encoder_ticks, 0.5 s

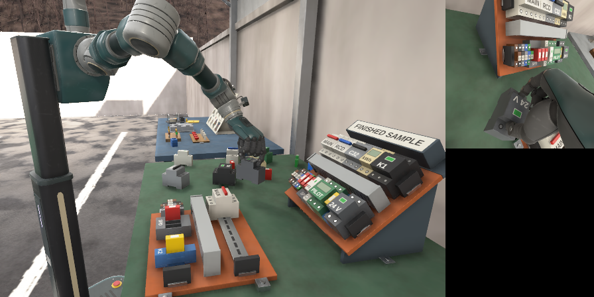R joints 54 104 -83 118 46 -74 117, 307 -552 131, 0 0 -100, 6 -100 0, 24, tips 15 20 124, 16 75 126, 6 44 66, -10 40 59, -21 39 54. Torso joints 804. Base. Camera -340 -1033 390, 71 66 -27, 68 -73 0
2659,3234,1106,3386,2574,1205,3378,24,15,20,124,16,75,126,6,44,66,-10,40,59,-21,39,54,804,0,0,2048

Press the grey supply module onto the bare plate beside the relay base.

2700,3372,1078,3373,2781,1054,3608,10,16,37,121,17,58,122,6,45,62,-10,42,57,-21,41,52,803,0,0,2048
